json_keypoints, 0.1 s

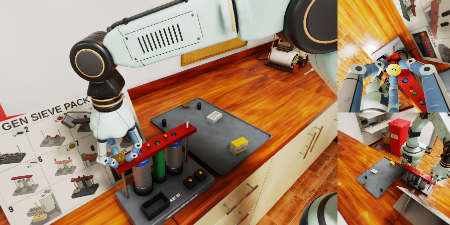R 456 386 197, 0 -1 -100, 38 -92 1, 24, tips 0 -20 146, 17 10 146, -17 10 146. Base. Camera 98 545 570, 62 -56 -55, -68 -73 -2
{"arm": {"points": [456.1, 386.4, 317.2, 447.5, 405.8, 197.1, 464.2, 365.3, 197.3], "thumb": [0.0, -19.7, 145.7], "index": [17.2, 10.1, 146.0], "middle": [-17.3, 9.9, 146.2]}, "base": [0.0, 0.0, 0.000]}

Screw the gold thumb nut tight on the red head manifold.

{"arm": {"points": [454.7, 386.5, 317.2, 456.8, 400.2, 197.2, 454.2, 371.2, 197.3], "thumb": [0.0, -8.4, 140.4], "index": [1.9, 1.3, 137.8], "middle": [-2.0, -0.1, 138.0]}, "base": [-0.2, -0.1, 0.000]}
